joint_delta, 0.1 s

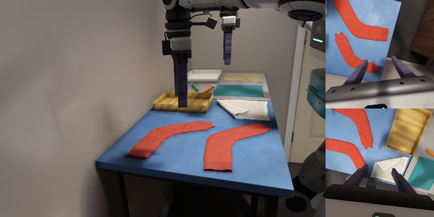R joints 125 29 -104 96 -61 92 -123, 434 -119 260, 0 -3 -100, 12 -99 3, 89. L joints 116 40 -109 78 -70 92 -126, 538 268 217, 2 -1 -100, -34 94 -2, 88. Torso joints 324. Base. Camera 379 882 416, 31 -89 -34, -95 -31 -7

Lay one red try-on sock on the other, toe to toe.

R454423479455467453468469 L459462484432493451629460 B500500500
